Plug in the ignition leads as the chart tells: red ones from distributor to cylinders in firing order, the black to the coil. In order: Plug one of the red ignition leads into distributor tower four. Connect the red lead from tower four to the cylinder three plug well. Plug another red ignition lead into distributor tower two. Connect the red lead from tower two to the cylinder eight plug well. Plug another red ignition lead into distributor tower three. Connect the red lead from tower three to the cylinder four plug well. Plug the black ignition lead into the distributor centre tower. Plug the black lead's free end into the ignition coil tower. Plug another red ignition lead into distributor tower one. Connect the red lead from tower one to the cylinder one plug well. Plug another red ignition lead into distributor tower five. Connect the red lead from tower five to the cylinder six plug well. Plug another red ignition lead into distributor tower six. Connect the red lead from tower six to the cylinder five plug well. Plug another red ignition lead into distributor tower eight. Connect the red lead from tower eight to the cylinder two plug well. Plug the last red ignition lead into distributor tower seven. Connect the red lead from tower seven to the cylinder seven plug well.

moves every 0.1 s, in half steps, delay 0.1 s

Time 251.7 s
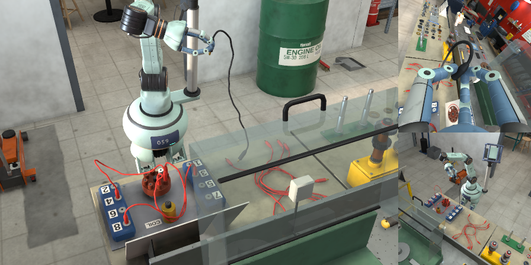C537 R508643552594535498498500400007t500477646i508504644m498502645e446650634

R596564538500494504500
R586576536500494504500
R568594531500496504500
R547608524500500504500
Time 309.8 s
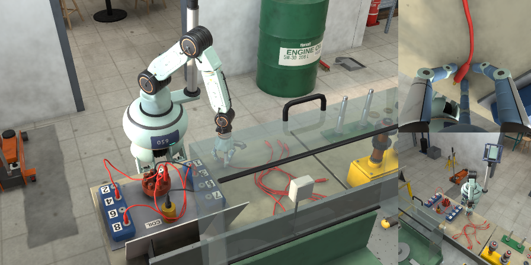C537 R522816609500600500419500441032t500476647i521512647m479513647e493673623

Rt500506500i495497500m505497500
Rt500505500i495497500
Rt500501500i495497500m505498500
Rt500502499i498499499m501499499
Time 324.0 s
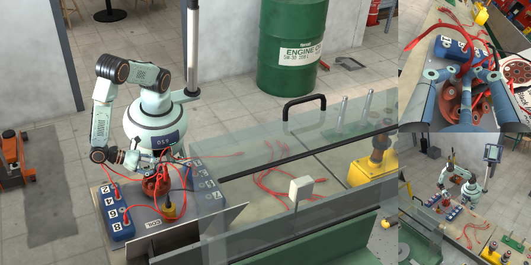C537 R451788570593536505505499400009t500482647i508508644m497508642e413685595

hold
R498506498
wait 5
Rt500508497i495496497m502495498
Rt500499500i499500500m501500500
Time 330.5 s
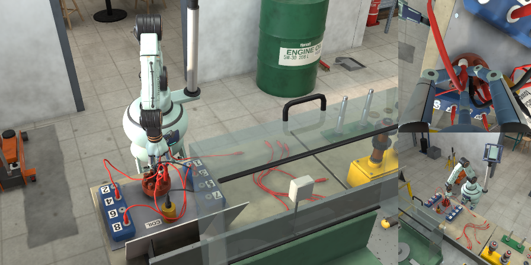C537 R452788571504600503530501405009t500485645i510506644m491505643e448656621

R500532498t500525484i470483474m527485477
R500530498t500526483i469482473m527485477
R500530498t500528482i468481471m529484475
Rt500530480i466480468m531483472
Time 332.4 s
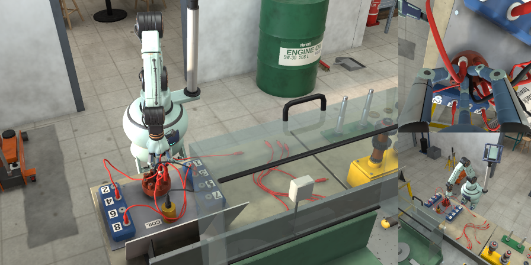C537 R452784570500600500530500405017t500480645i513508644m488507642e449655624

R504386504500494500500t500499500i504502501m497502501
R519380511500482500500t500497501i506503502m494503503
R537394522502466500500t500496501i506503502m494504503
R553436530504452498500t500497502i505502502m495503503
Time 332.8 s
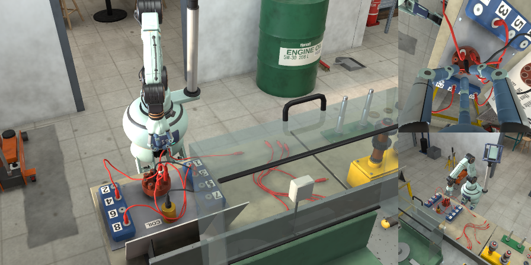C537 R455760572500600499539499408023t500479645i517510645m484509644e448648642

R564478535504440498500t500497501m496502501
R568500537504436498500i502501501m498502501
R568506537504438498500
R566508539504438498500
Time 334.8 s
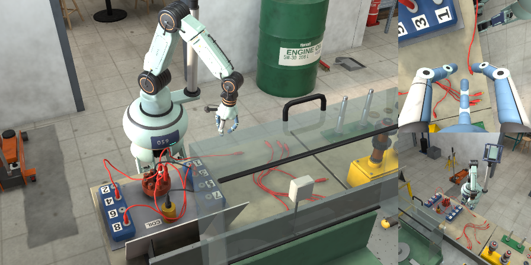C537 R522774612487599504534501594032t500476646i521512647m479512646e472653640

R549548530500438502500
R547548530500438502500
R547546530500438502500
R543544528500444502500
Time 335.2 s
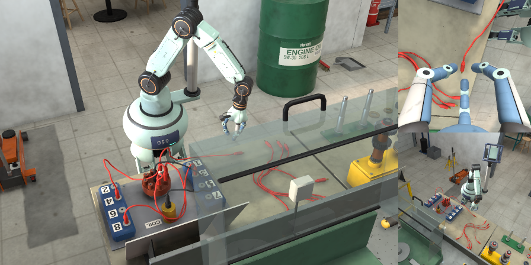C537 R533785618484599497486500599032t500476646i521512647m479512646e485659639

R539540524500450502500
R531530519500460502500
R523520513500472500500
R510510506500486498500
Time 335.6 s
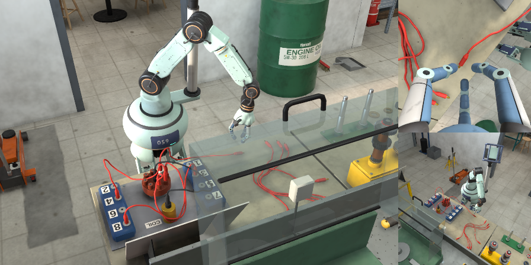C537 R541792623484598492453500588032t500476646i521512647m479512646e495665640

R502504502
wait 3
Rt500498500i502501500m498501500
R500498500
hold
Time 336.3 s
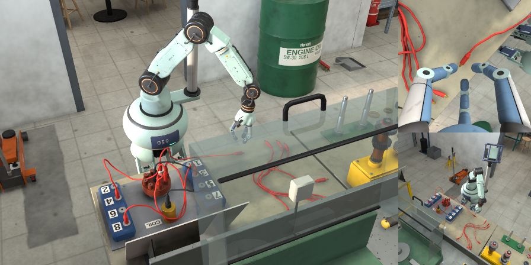C537 R541793624485598491450500586032t500476646i521512647m479512646e496666641

hold
hold
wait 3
R496516500500502500500
R492534502
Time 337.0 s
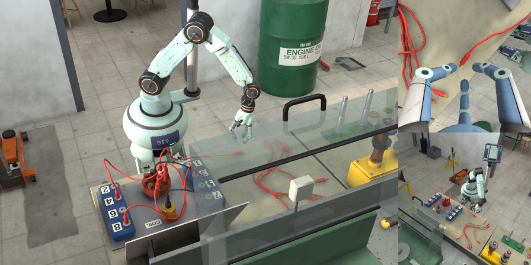C537 R541794624485598491450500587036t500474646i522513647m477513646e496665641

R490548502502504498500
R488556505502506496500
R486558505502506496500
R488554503
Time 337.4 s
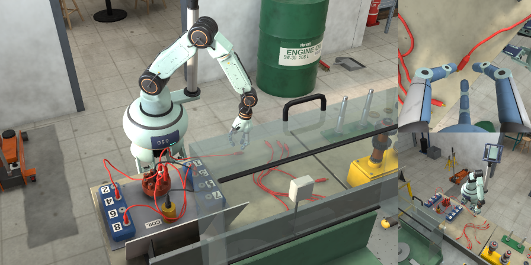C537 R539805624486599493453500588036t500474646i522513647m477513646e500670639

R490548500500502498500
R494538498
R496528498
R498520500
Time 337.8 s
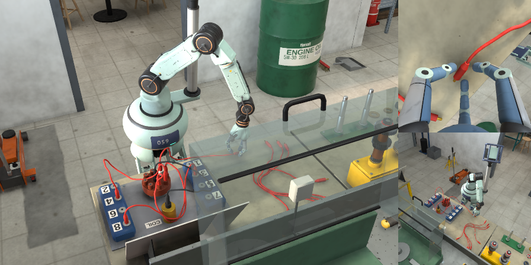C537 R537814624487599493454500589036t500474646i522513647m477513646e505675636

R498510500
hold
R498506498m499501502
hold
R498504498t500504500i496498500m501500502
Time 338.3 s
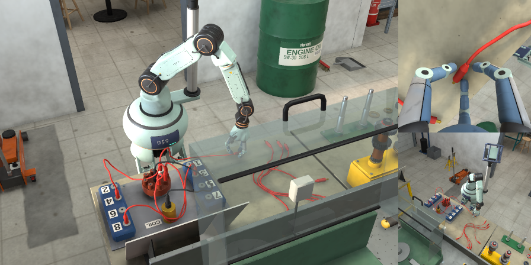C537 R537816625488599493454501589035t500474646i522513647m478512645e506676636

R498498498500500502500
R498492498t500504500i496498500m502499501
R500492498t500504501i496497500m503499501
Rt500504500i496497500m504498500
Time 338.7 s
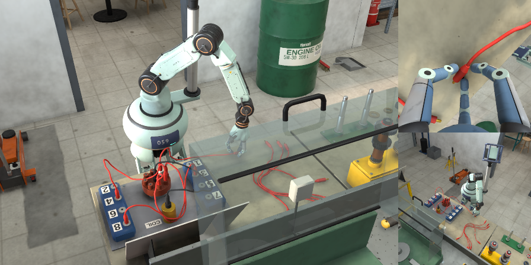C537 R537815624487599493454500589029t500478646i519511647m480511646e505676636

Rt500504500i496497500m504498500
Rt500505500i495498500m505497500
Rt500501500i499500500
Rt500505498i493496497m506496497
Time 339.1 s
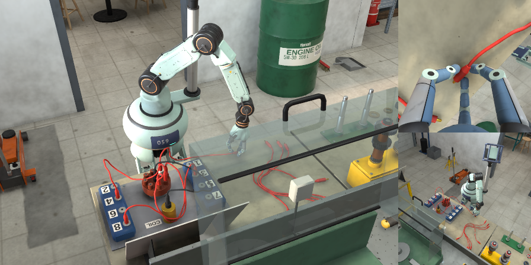C537 R537814624487599493454500589021t500482647i516509647m483510647e505676636

Rt500515492i481488488m518489489
Rt500524486i471483478m528484479
Rt500526484i472482477m527483479
Rt500526484i476482480m521485484
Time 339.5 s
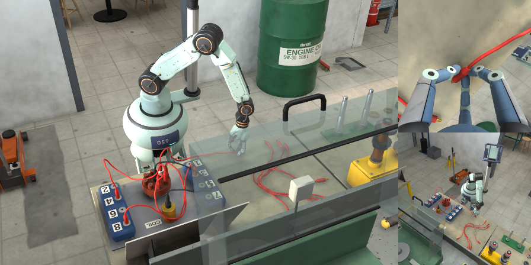C537 R537814624487599493454500589010t500483646i508508644m493507643e505676636

Ri480482483m516485487
Rt500527483i480481483
Rt500526484i481481483
hold
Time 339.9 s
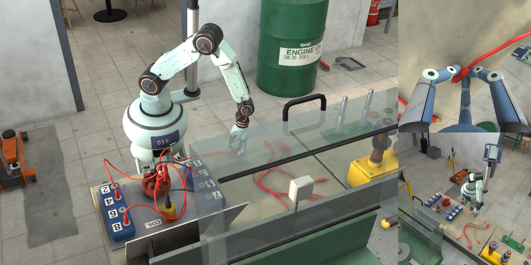C537 R537814624487599493454500589009t500483646i508508643m493507642e505676636

Ri481480482m515484487
hold
Ri482480483m514484488
hold
R500496500
R498474500t500527483i483479483m513484489
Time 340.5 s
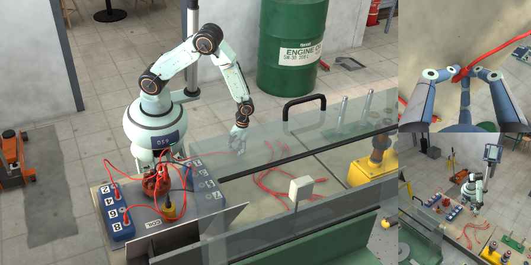C537 R537814624487599493454500589009t500482646i508507643m493507642e505676636

R496448498
R490418492498502502500
R479396489496504506500i483479484m512484490
R473388485496504508500
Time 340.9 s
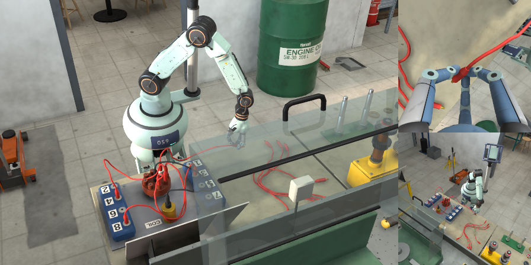C537 R535800623486599492455501590009t500482646i508506643m493506642e498668638

R467392482496506510500t500528482i484479484m511484490
R457398472495508514500
R442410463491512520500i485478484m510484490
R426436455489516527500
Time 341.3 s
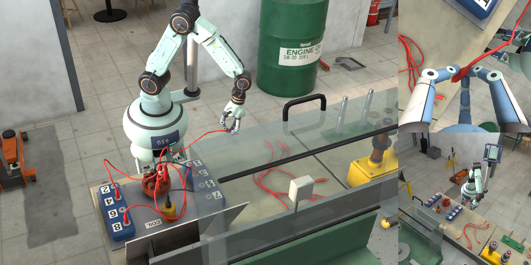C537 R526777618478597490460501592009t500482646i508506643m492506643e482657642

R413460446490520533500m509484491
R407486440490522537500
R405506440490522537500t500529481i486478485m508484492
R403516440490522541500
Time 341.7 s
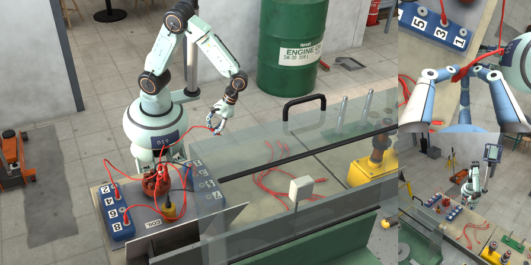C537 R506770607455588488474500597009t500481646i508506643m492506642e477655641

R407518440490520545500
R419520448492518546500m507484493
R436522457492516548500i487478486
R454524468492512552500
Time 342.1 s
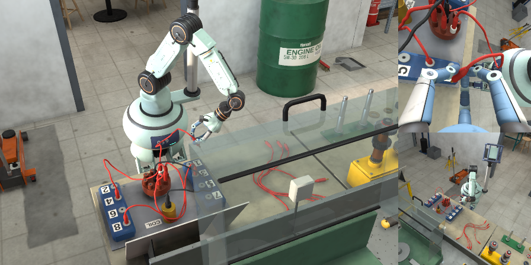C537 R487773595428568492489499599010t500481646i508506643m492505643e483662630

R473528479494508552500
R483538487496504546500m506484493
R488550493498502540500
R492554496497502530500t500530480i488478486m505483493
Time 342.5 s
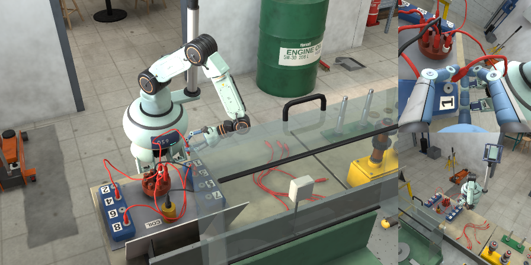C537 R481779591408538495495500600010t500481646i508505644m492505643e497679619

R498548498499502518500
R498528500500500508500
R498510500
hold
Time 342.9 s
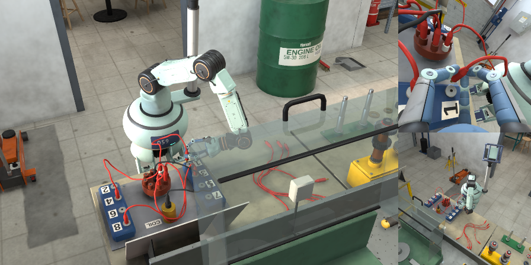C537 R480787590403526496496500600010t500481646i508505644m491505643e505694613

hold
hold
hold
R506504504
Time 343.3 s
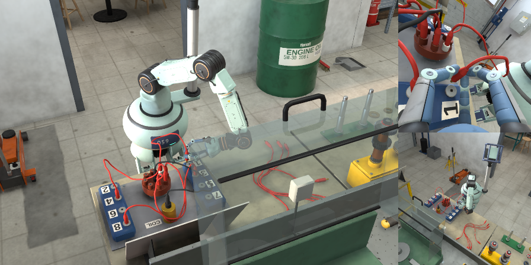C537 R480787590404526496496500600010t500481646i508505644m491505643e505694613

R510508506t500527483i491482490m502486496
R514512507t500525486i493484492m501488497
R514514509t500523487i495485493m500490497
R510514510t500521489i496486494m499490498
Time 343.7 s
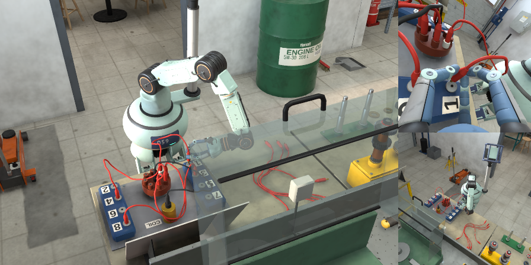C537 R482789592404526496496500600010t500481646i508505644m491505643e507695614

R504516508t500520489m499491498
R498514504t500519490i497487495
R496510502t500519491m498492499
R498506498t500518491i497488496
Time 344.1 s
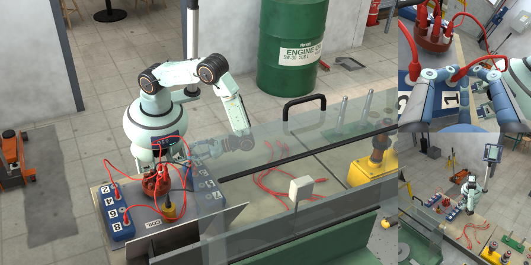C537 R483792593404526496496500600011t500481646i509506644m491505643e508698614

R500506496m498493499
R500508494
R500508492
hold
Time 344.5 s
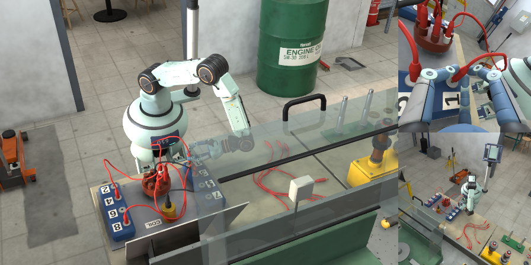C537 R483792592403526496496500600011t500481646i511505645m492506643e508699614

R500508494
R500510496
R500512500t500517492i493489494m495492501
R500512502
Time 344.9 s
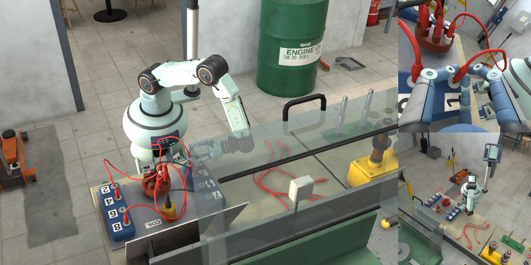C537 R482792592403526496496501600012t500481646i512505645m494506642e508699613

R500514500t500514494i486494492m505494496
R500514500
R498514500
R496506500
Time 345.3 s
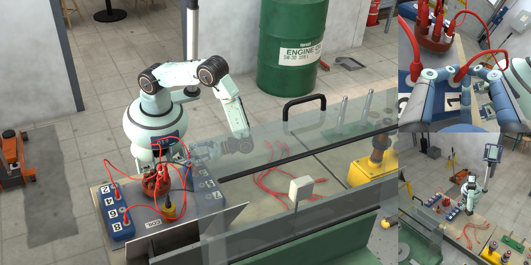C537 R482794592403526496496501600010t500481646i510506645m496507641e509700613

R496506500t500514494i490492493m502493497
R500506500
R504506500
hold
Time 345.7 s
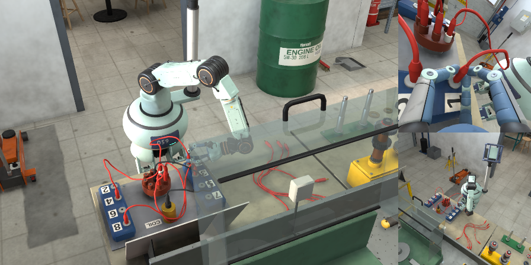C537 R482794592404526496496500600010t500481646i509506644m496507641e509700613

Ri492492494
hold
Ri492491494
hold
